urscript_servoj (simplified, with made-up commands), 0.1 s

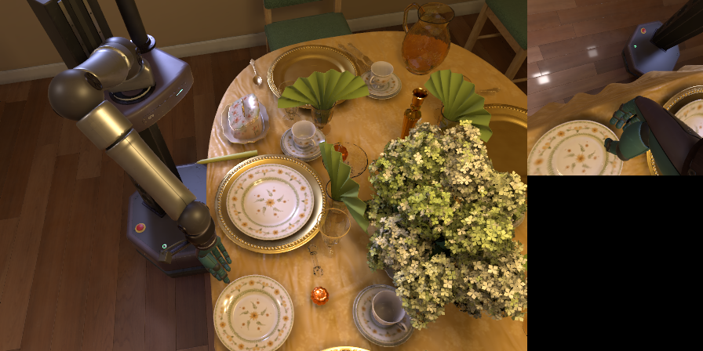R joints 46 62 29 86 138 -35 12, 576 -247 61, 70 -12 -71, -70 12 -71, 26, tips 15 26 125, 21 67 126, 4 67 125, -12 68 122, -27 70 109. Torso joints 726. Camera 940 -433 1080, -38 41 -83, 80 60 -7
servoj([0.7999, 1.0808, 0.5098, 1.5035, 2.4097, -0.6024, 0.2112])
rq_move(186)
set_thumb([0.015, 0.026, 0.125])
set_index([0.021, 0.067, 0.126])
set_middle([0.004, 0.067, 0.125])
set_ring([-0.012, 0.068, 0.122])
set_little([-0.027, 0.070, 0.109])
set_torso([0.726])

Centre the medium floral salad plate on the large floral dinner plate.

servoj([0.7973, 1.1379, 0.4985, 1.4585, 2.3951, -0.5884, 0.1996])
